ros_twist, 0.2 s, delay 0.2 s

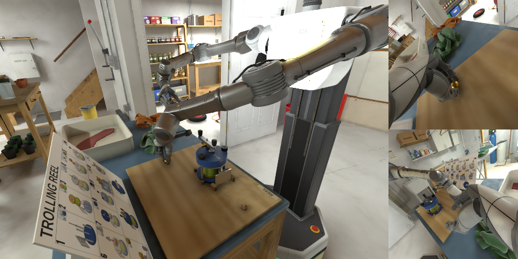R 537 -301 213, -41 71 -57, 87 50 0, 21, tips 14 25 134, 17 77 135, 7 47 80, -11 44 71. L 673 -124 27, 0 0 -100, 0 100 0, 17, tips 16 -34 133, 26 -68 135, 6 -68 135, -11 -43 66. Base. Camera 852 558 498, -39 -82 -43, -89 44 -4

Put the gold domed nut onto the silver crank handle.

right_twist: {linear: {x: 0.000, y: 0.000, z: 0.000}, angular: {x: 0.00, y: 0.00, z: 0.00}}
right_gripper: {position: 0.021}
right_thumb: {thumb_x: 0.000, thumb_y: 0.000, thumb_z: 0.000}
right_index: {index_x: 0.000, index_y: 0.000, index_z: 0.000}
right_middle: {middle_x: 0.000, middle_y: 0.000, middle_z: 0.000}
right_ring: {ring_x: 0.000, ring_y: 0.000, ring_z: 0.000}
left_twist: {linear: {x: -0.002, y: 0.002, z: 0.100}, angular: {x: 0.00, y: 0.00, z: 0.00}}
left_gripper: {position: 0.002}
left_thumb: {thumb_x: 0.000, thumb_y: 0.000, thumb_z: 0.000}
left_index: {index_x: 0.000, index_y: 0.000, index_z: 0.000}
left_middle: {middle_x: 0.000, middle_y: 0.000, middle_z: 0.000}
left_ring: {ring_x: 0.000, ring_y: -0.003, ring_z: -0.007}
cmd_vel: {linear: {x: 0.000, y: 0.000}, angular: {z: 0.00}}
